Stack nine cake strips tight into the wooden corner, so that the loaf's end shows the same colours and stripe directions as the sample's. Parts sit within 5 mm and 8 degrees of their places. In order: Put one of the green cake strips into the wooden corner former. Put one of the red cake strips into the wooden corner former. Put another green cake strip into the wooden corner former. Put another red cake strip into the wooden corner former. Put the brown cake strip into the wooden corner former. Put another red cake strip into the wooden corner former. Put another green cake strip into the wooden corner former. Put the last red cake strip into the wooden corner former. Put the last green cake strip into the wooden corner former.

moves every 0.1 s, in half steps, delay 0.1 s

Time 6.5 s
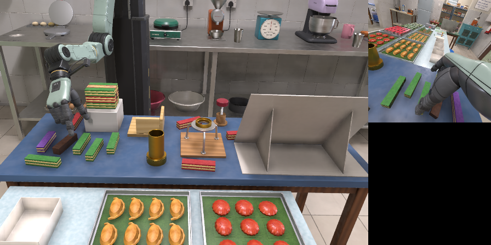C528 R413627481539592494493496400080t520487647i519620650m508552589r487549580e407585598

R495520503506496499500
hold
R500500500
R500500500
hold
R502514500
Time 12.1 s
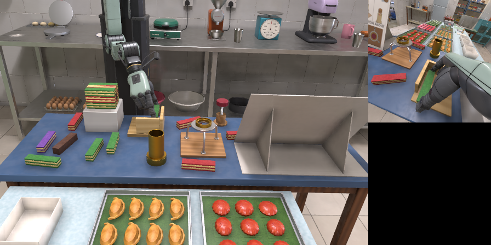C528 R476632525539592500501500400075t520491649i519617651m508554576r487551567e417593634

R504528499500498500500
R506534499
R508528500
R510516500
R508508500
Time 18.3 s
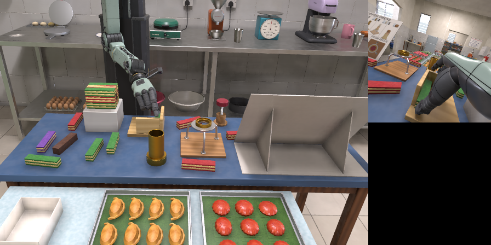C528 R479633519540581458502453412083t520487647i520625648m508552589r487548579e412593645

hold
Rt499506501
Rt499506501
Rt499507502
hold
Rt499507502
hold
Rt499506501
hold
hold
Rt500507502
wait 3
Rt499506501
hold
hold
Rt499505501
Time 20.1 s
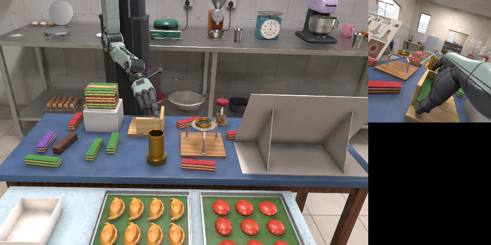C528 R479633519540581458502453412082t520488647i520625648m508552589r487548579e412593645

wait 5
R498498508
R499494516
R500484520
R496474520t500499500
R491460506502502500500t501497500r500500501
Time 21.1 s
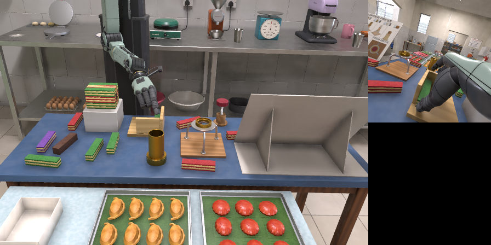C528 R479630523540581457502453412078t519492648i520625648m508552589r487548579e410593649

R484448491502504502500t501496500
R471438474504506503500t500497499
R460430466504508503500t500498500
R452424464503508505500
R443424468503506505500
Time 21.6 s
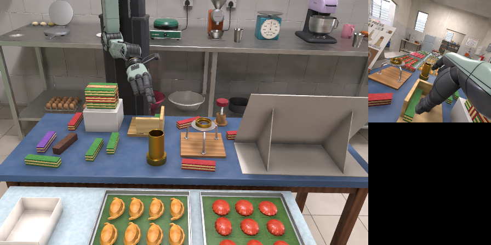C528 R471614518536583457498455411083t519487647i520625648m508552589r487548580e412593645

R436428473503504505500
R431432480504504503500
R427436488504506501500
R420440492502506500500
R415450497502506500500
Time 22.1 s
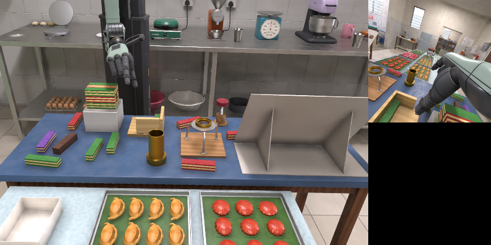C528 R452595512532585459495458409083t519487647i520625648m508552589r487548580e415594640

R408460500502506498500
R406470502505504497500
R403480505507502497500
R400492509507500495500
R400502513509498496500
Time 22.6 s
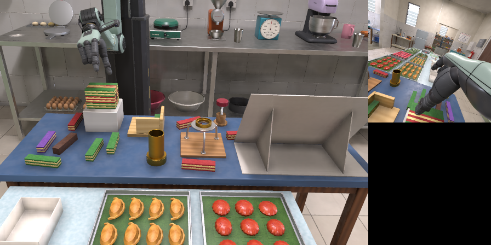C528 R426586513534586461491462408083t519487647i520625648m508552589r487548580e415594636

R401518515511498494500
R407536514514496491500
R418554514518494489500
R428568514522492490500
R440578515525492489500
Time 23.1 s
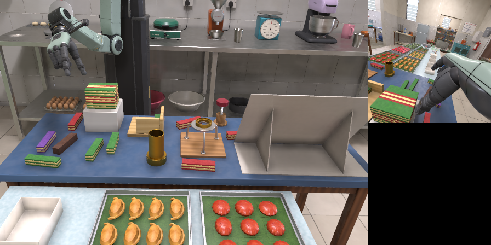C528 R402595517543587474493474404083t519487647i520625648m508552589r487548580e410593628

R452586515525492487500
R464592515523492486500
R477594516521492488500
R489586514516494491500
R498572510511496494500
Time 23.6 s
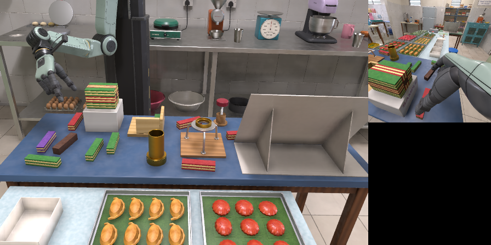C528 R392619523555583496500496400083t519487647i520625648m508552589r487548580e405592623

R501554504507500497500
R504536503
R504518503
R502506500
hold
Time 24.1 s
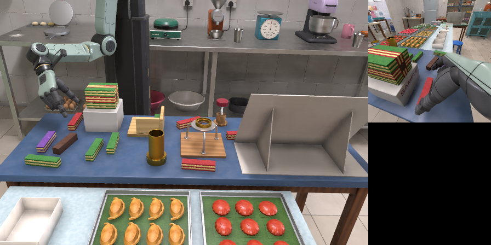C528 R392630524557582500500500400083t519487647i520625648m508552589r487548580e405592624

hold
hold
hold
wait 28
R504522501
R508542500
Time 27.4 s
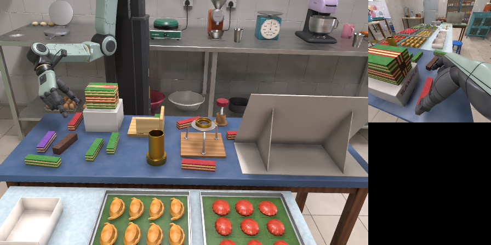C528 R393632524557582500500500400083t519487647i520625648m508552589r487548580e406592624

R508546500
R508540500
R506532501
R504522501
R502512500
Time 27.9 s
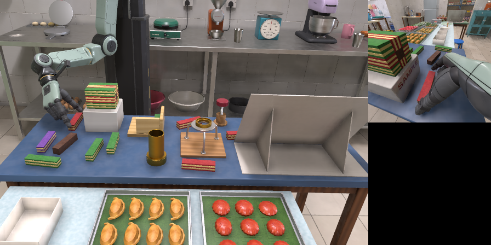C528 R394642524557582500500500400083t519487647i520625648m508552589r487548580e406592624

hold
hold
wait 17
Rt500507501i500491502
Rt500511501i500489502
Rt500508501i500491501
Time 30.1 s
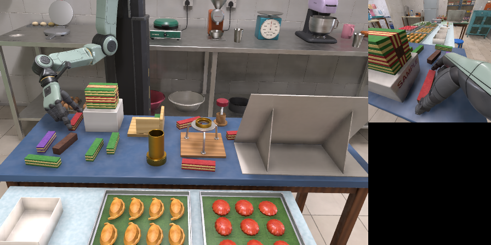C528 R395643524557582500500500400076t520491648i520620649m508552589r487548580e406592625

Rt500503501i500497501
Rt500509502i500491502m500500498r500500498
Rt500516503i500485503m500500496r500500496
Rt501518503i501482503
R500498500m500500496r500500496
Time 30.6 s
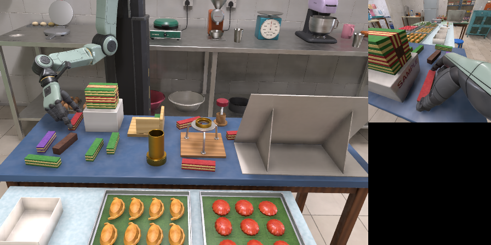C528 R395643524557582500500500400073t519493649i519618650m508552586r487548577e406592625

R500496500m500500496r500500497
R500490500m500500496r500500497
R500480500m500500496r500500497
R500468498
R499452494500500502500m500500496r500501497
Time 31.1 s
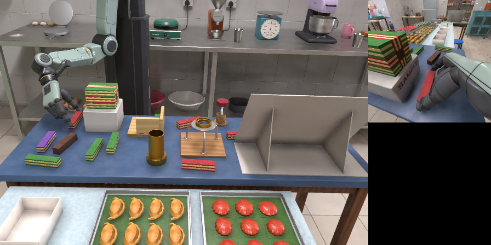C528 R395639524557582500500500400073t520493649i520617650m508552580r487548572e406592625

R499434485499500506500
R498420477496500507500
R502410468496500511500m500502499r500501498
R506404458493500517500
R513404454490500518500
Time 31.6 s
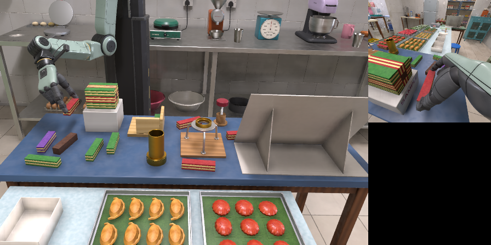C528 R394619517550587497500497400073t520493649i520617650m508554576r487550568e405591620

R522406451490502518500r499502499
R532410449490502518500
R545418450490502520500
R562428453492502521500
R578440458494502521500
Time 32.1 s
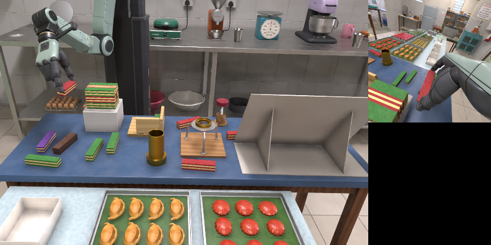C528 R403595504532594488499487401073t520493649i520617650m508554576r486552567e406589609

R592458467496502522500
R602476477498500522500
R606490488500500522500
R604500500500502522500
R599510515499502524500
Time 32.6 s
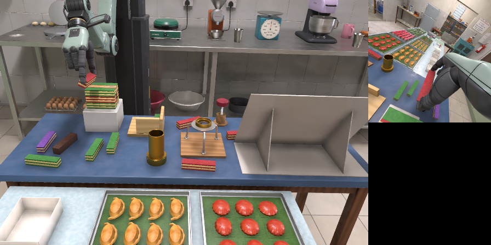C528 R429587497511598486501486401073t520493649i520617650m508554576r486552567e417588604

R597518525501502527500
R591528536502502529500
R585536545502502529500
R577548554507502528500
R568558558509500528500
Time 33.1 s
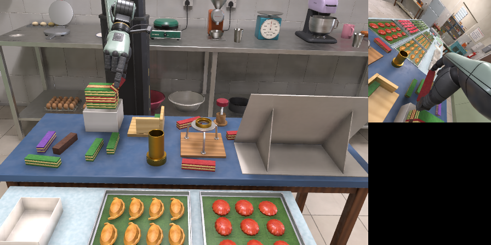C528 R453595507484598487502487401073t520493649i520617650m508554576r486552567e429589611

R560566559511500527500
R552576557513502525500
R545584550512502523500
R541588541508500520500
R533582527506500513500
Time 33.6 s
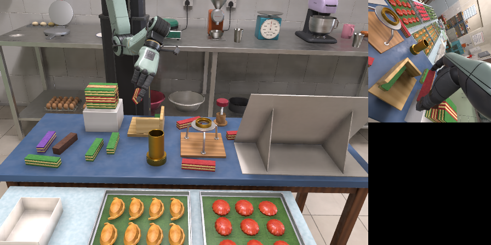C528 R466615522460592497502497400073t520493649i520617650m508554576r486552567e433590617

R524572515505500507500
R517556505504500503500
R512540502
R506522499
hold
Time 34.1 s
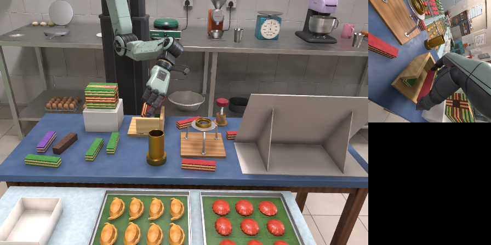C528 R472631525455589499502500400073t520493649i520617650m508554576r486552567e434590618

hold
hold
R502518498
R505534497
R507532497
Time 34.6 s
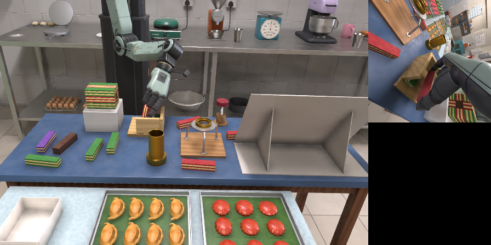C528 R472634525455589499502501400073t520493649i520617650m508554576r486552567e435590618

R504522499
R502514500498500500500
R500508502
hold
R500502500
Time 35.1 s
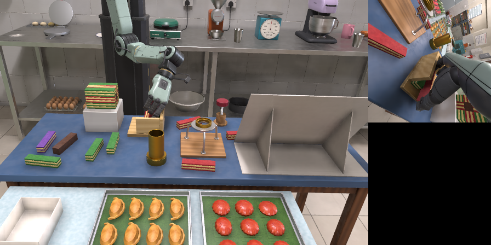C528 R473639525455589499502500400073t520493649i520618650m508554576r486552567e435590618

hold
R500502500
Rt500513502i500487502
Rt500504501i500496501
Rt500499500i500501500
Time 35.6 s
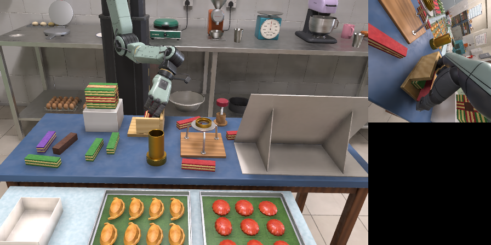C528 R473639525455589499502500400074t520493649i520618650m508554576r486552567e435590618

hold
hold
Ri501500500
Rt500498500i500501500
Rt500496499i500504499m500499504r500498503
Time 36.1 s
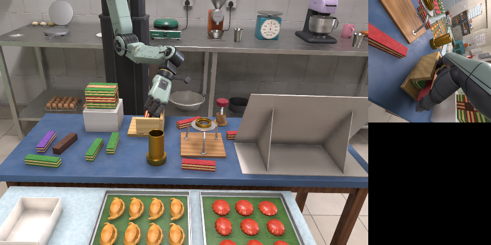C528 R473639525455589499502500400077t520491648i520620650m508554576r486552567e435590618

Rt500496499i500505499m500498508r501497507
Ri500505498m500498509r501497508
Rm500500507r500499507
R500500500498500502500m500500505r500500505
R497494504485500501500i500505498
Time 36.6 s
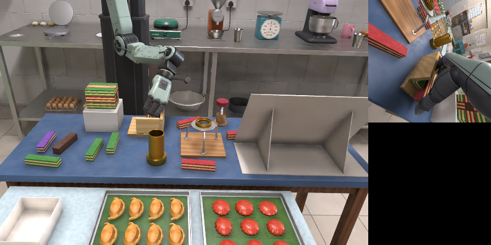C528 R473639525455589498502499400082t520487647i520623649m508552587r487549577e435590618

R495486507471500500500m500500502r500500502
R492484509464500499500i500503499
R495484507462500499500
R498484502461500500500
R501484496463500501500
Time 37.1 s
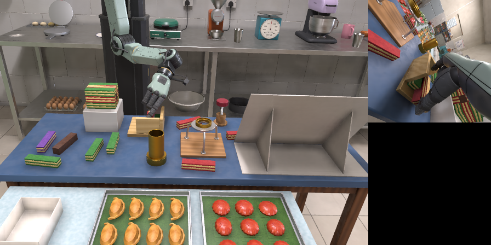C528 R472635525455584470502467406082t520487647i520623649m508552589r487549579e428592628

R500488488471500500500
R500492480482500500500
R500496478
R502500480
R501500486
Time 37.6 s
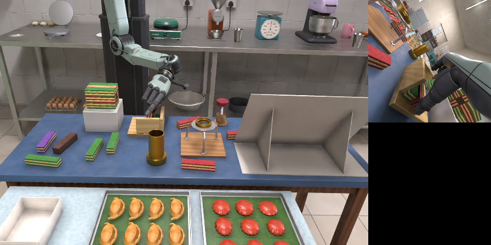C528 R472632520455579458502454411082t520486647i520623649m508552589r487549579e428592627

R499500494
R500500498498500500500
Rt500502501
hold
Rt500503501
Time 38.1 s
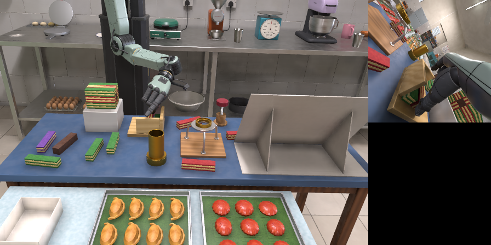C528 R472632519455579458501453412084t519485647i520623649m508552589r487549579e428592627

R500500500
R498498508t501503501
R498496518t501503501
R498486522
R497474518t500499500
R487462502499496494500
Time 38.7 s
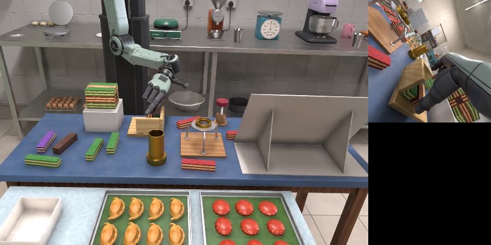C528 R472630523455579457502453412080t520488648i520623649m508552589r487549579e426593629

R477456481498494487500
R462458456498492479500
R450462435497490475500
R446464422496492477500
R450464415498496481500
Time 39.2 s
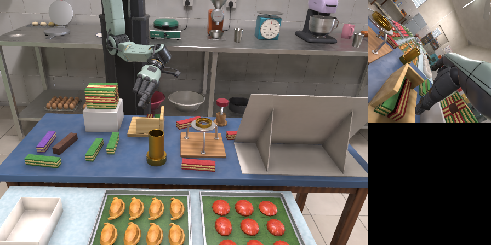C528 R463620512472584454500452412082t520487648i520623649m508552589r487549579e421593631

R451470409502500488500
R451480409509502496500
R446492410516504503500
R439506417521504508500
R439520427525504509500
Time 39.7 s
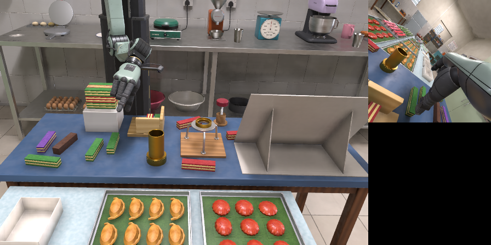C528 R449615488476590462496460408082t520487648i520623649m508552589r487549579e426590613

R441530437531506510500
R449532451533506511500
R458532463533506511500
R466532475531506508500
R471530482526504505500
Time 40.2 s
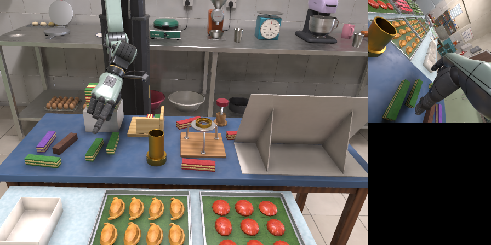C528 R435623475466594491494488401082t520487648i520623649m508552589r487549579e429581591

R479530492518502503500
R488528498510500502500
R494518501
R498506500
hold
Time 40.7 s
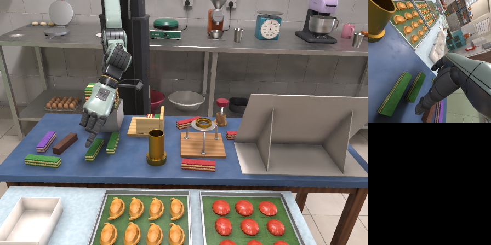C528 R431630473464593503493500400082t520487648i520623649m508552589r487549579e428578586

hold
R498520500
R496540499
R494546499
R496542499
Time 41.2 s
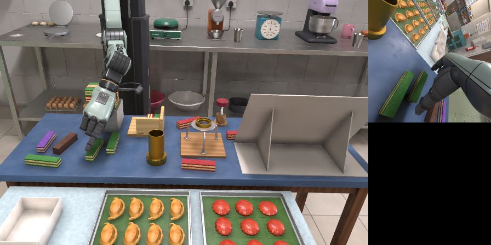C528 R430636473464593503493500400082t520487648i520623649m508552589r487549579e428578585

R498532500
R498522500
hold
R500502502
hold
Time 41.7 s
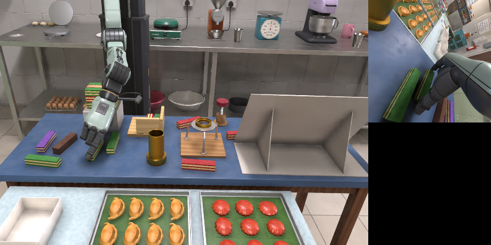C528 R429642473464593503493500400082t520487648i520623649m508552589r487549579e428578585

hold
Rt500503501i500498501
Rt500507501i500494501
Rt500509501i500491501
Rt500507500i500499500
R500500500t500505502i500495502m500500499
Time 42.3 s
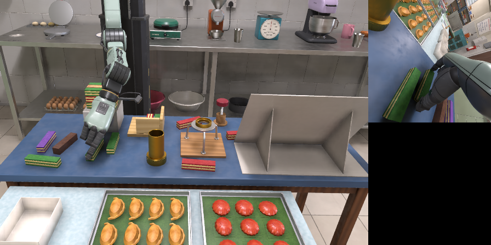C528 R429642473464593503493500400074t520493648i520619649m508552589r487549579e428578585

Rt500510503i500488503m500500496r500500497
Rt500514503i501481504
Rt500515503m500500496r500500496
R500498500i500484503m500500496r500500497
R500492500m500500496r500500497
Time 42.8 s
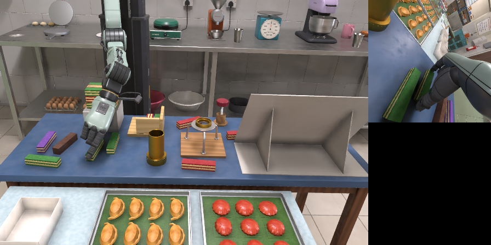C528 R430642473464593502493500400073t520493649i520618651m508552584r487549575e428578585

R500484500m500500496r500500497
R502470500498500500500
R505460503492498498500t500516503m500500496r500501497
R514448511484496499500
R522440521478494498500m500501497r500501497
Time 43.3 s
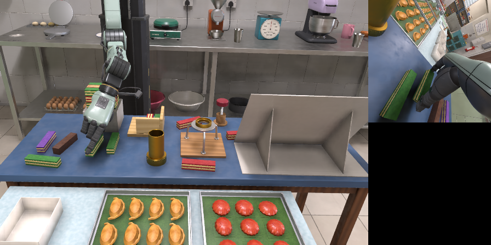C528 R430635473465594498494496400073t520493649i519618651m508553578r487549571e427581590

R531434529470492496500
R535432538469490494500m500501499r500501498
R545430550471490494500
R552432557475492493500
R558448569485492495500
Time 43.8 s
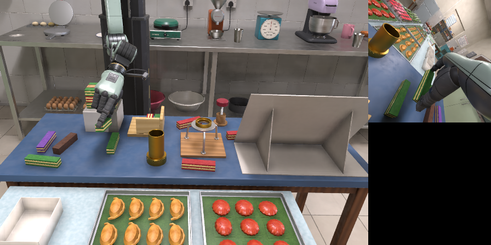C528 R441616483471591470501469405074t520493649i519618651m508554576r487551568e425589611

R558466579493494496500
R550488589500498500500
R538506597506500501500
R528524597515500505500
R521536590525502507500
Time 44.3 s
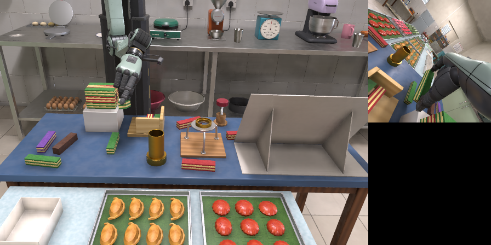C528 R454611507474590466504466406074t520493649i519618651m508554576r487551568e422593627

R523544572533504509500
R526548554537504509500
R528554536533504509500
R528556524527504507500t499516502i501485502r500501500
R522548512520502504500
